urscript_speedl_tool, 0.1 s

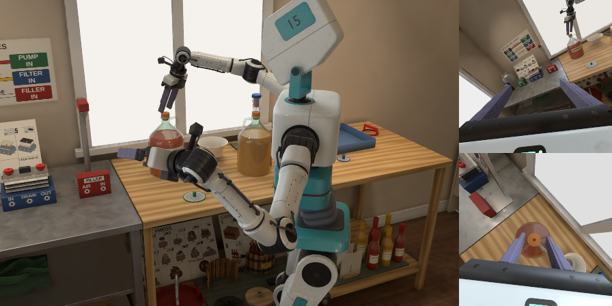R -276 636 2068, -34 92 17, 43 0 90, 55. L -212 498 1170, -59 27 77, 79 41 46, 128. Base. Camera 950, 0 38 92, 100 -1 0

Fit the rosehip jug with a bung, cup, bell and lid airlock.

speedl(in_tool([-0.031, 0.127, -0.132, -0.09, 0.01, 0.22]), a=5) # right
rq_move(151) # right
speedl(in_tool([0.000, 0.000, 0.000, 0.00, 0.00, 0.00]), a=5) # left
rq_move(0) # left
set_base([0.000, 0.000, 0.00])
